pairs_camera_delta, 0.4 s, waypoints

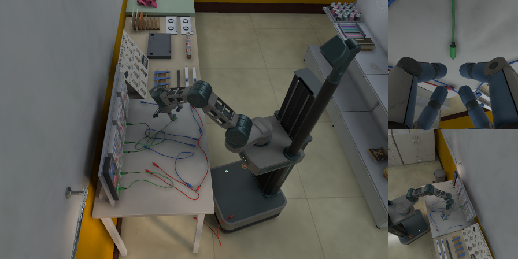R -124 -110 1721, 24 30 92, -13 -93 34, 32, tips 0 -26 157, 26 0 158, 0 25 158, -26 0 157. Base. Camera 2189, 4 -61 -79

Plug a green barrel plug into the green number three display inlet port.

position x=+1 y=+34 z=+56 rotation rx=+9.0 ry=+6.0 rz=-4.1 grip=-1 thumb thumb_x=+0 thumb_y=+0 thumb_z=+0 index index_x=+1 index_y=+0 index_z=+0 middle middle_x=+0 middle_y=+0 middle_z=+0 ring ring_x=+0 ring_y=+0 ring_z=+0 | base forward=+0 left=+0 turn_left=+0.0
